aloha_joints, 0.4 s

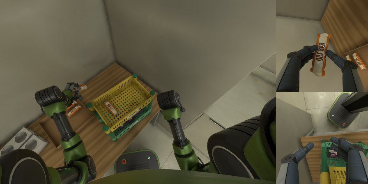R joints -12 -17 137 -35 -97 -130, 365 -226 268, -1 0 -100, -64 77 0, 44, tips 0 -31 146, 12 30 146, -12 30 147. L joints 18 -1 125 6 -109 -25, 546 306 326, 82 -12 -55, -54 12 -83, 23, tips 0 19 146, 12 -19 147, -12 -25 147. Torso joints 781. Base. Camera 99 -9 971, 50 -7 -86, -14 -99 0
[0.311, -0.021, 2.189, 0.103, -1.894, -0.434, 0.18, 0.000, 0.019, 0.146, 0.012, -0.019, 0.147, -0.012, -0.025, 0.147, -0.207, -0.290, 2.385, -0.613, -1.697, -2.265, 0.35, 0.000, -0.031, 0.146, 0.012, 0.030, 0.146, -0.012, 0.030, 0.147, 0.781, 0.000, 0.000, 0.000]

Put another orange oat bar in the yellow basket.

[-0.014, -0.053, 2.394, 0.231, -1.896, 0.657, 0.07, 0.000, 0.015, 0.144, 0.012, -0.015, 0.146, -0.012, -0.023, 0.146, -0.207, -0.290, 2.385, -0.612, -1.696, -2.265, 0.35, 0.000, -0.032, 0.146, 0.012, 0.031, 0.147, -0.012, 0.030, 0.147, 0.781, 0.000, 0.000, 0.000]
